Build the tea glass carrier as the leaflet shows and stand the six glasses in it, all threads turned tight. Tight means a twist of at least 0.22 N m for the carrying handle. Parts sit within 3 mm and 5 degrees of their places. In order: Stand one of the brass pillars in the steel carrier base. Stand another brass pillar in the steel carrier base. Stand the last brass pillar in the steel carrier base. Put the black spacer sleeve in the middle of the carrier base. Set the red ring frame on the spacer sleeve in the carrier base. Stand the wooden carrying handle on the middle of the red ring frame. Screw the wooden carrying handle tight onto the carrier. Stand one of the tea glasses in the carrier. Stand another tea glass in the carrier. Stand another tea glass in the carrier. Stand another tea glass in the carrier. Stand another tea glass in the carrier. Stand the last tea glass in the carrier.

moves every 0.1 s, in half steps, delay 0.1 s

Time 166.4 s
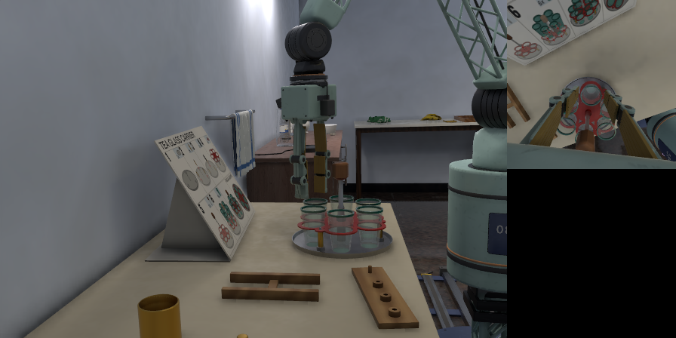C509 R533555538500600500566500575067e599379565

R485408513
R487426511
R490448508
R490470506
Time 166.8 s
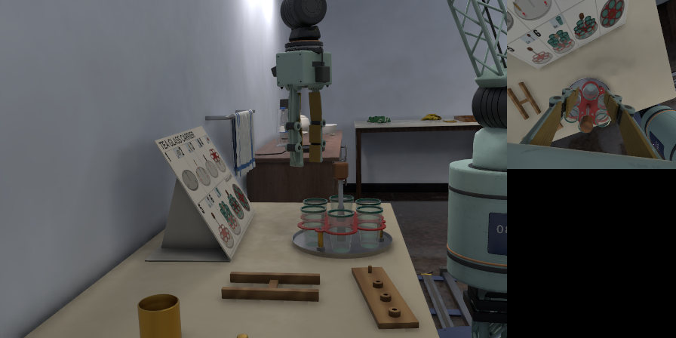C509 R531537541500600499566501575067e610372570

R495482505
R498492501
R500498500
hold
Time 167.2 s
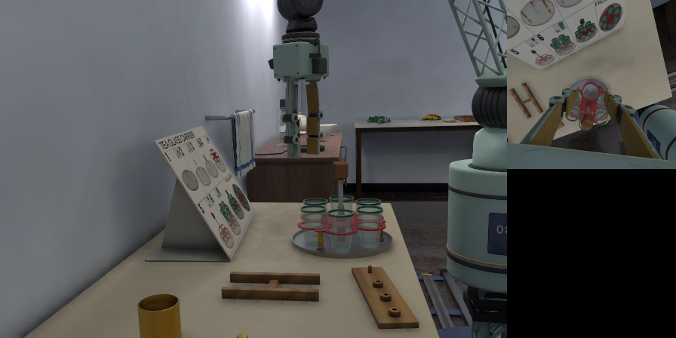C509 R529534541500600500566500575067e612371572

hold
hold
hold
hold
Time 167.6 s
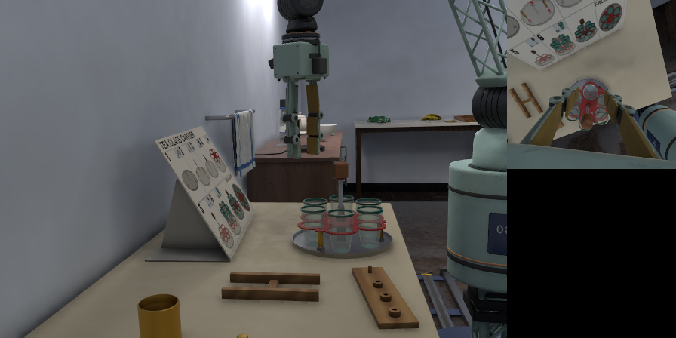C509 R530534541500600500566500575067e612371572

hold
hold
hold
hold
